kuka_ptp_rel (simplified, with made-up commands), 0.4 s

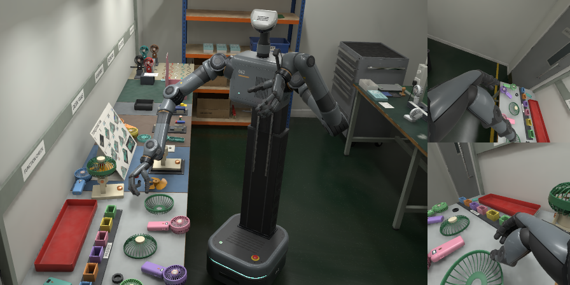R joints 37 47 -70 64 -11 -12 145, 697 -236 86, 32 56 -76, 86 -50 0, 24, tips 16 26 124, 25 67 124, 6 67 125, -13 40 67. L joints 35 57 14 119 -119 99 -74, 534 211 584, 48 -70 -53, -63 -69 35, 96, tips 17 13 122, 29 -106 123, 6 -107 125, -18 -107 121. Torso joints 780. Base. Camera 1878 852 1128, -77 -47 -44, -54 84 4

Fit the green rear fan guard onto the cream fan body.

R: PTP_REL {A1 -0.73, A2 -12.06, A3 5.67, A4 -14.28, A5 -4.33, A6 3.67, A7 -3.08}
R: GRIP(24.0)
L: PTP_REL {A1 0.14, A2 0.04, A3 -0.06, A4 0.23, A5 0.02, A6 0.16, A7 0.24}
